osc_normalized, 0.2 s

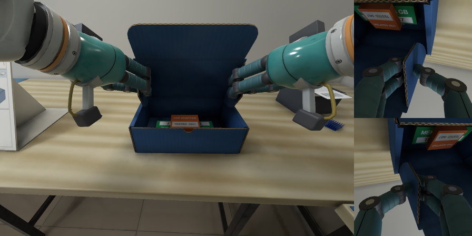R 464 -128 934, 74 31 -60, -24 95 20, 0, tips 0 -7 143, 12 7 147, -12 5 145. L 472 81 935, 74 -31 -60, 24 95 -20, 0, tips 0 7 143, 12 -7 147, -12 -5 145. Base. Head 0 34. Camera 196 0 1047, 83 0 -57, 0 -100 0

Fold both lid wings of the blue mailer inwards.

[-0.051, 0.000, -0.108, 0.067, -0.182, 0.090, 1.00, 0.000, -0.003, 0.006, 0.000, -0.008, -0.009, 0.000, 0.000, 0.000, -0.050, 0.006, -0.110, -0.074, -0.182, -0.086, 1.00, 0.000, 0.007, 0.009, 0.000, 0.008, -0.002, 0.000, 0.000, 0.000, 0.000, 0.000, 0.000, 0.000, 0.000]
